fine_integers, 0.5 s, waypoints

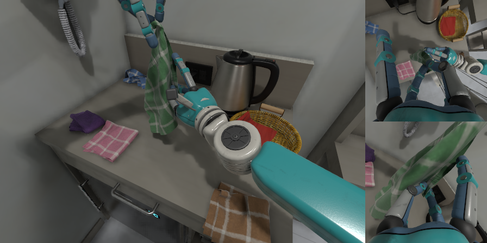R 512 112 316, 75 66 -1, 66 -75 0, 0, tips 0 -6 126, 76 0 122, 0 5 127, -76 0 122. L 487 145 470, 32 -26 -91, 21 -92 33, 0, tips 0 9 124, 85 0 117, 0 -4 123, -76 0 122. Base. Head 13 41. Camera 158 18 533, 73 16 -66, 22 -98 0
51238,11174,31581,-18154,-6845,-17911,0,0,-614,12559,7574,0,12197,0,506,12733,-7603,0,12169,48686,14468,47024,27812,3714,4169,0,0,881,12372,8517,0,11741,0,-407,12320,-7583,0,12189,0,0,0,2184,7212

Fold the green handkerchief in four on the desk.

50944,10632,31778,-17246,-8520,-16362,69,0,1707,11075,7549,0,12210,0,-2989,10414,-7485,0,12237,48522,14695,47303,28211,314,4841,26,0,-56,11797,8502,0,11786,0,880,11528,-7549,0,12204,-41,0,-6,2207,7221
